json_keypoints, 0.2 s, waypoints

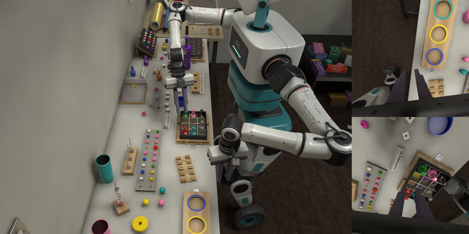R 379 16 112, -4 37 -93, -99 -12 0, 25. L 299 419 123, 0 0 -100, 100 5 0, 25. Base. Camera 578 1018 1029, -12 -72 -69, -99 17 0
{"right": {"points": [384.1, -29.1, 222.7, 401.6, 18.5, 111.6, 356.8, 13.2, 111.5]}, "left": {"points": [299.8, 419.3, 243.0, 321.9, 420.3, 123.0, 276.9, 418.0, 123.1]}, "base": [0.0, 0.0, 0.000]}

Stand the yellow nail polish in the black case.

{"right": {"points": [378.4, -79.9, 224.3, 401.1, -38.9, 111.6, 355.9, -38.2, 111.8]}, "left": {"points": [299.8, 419.0, 243.2, 321.9, 420.2, 123.1, 277.0, 417.9, 123.3]}}
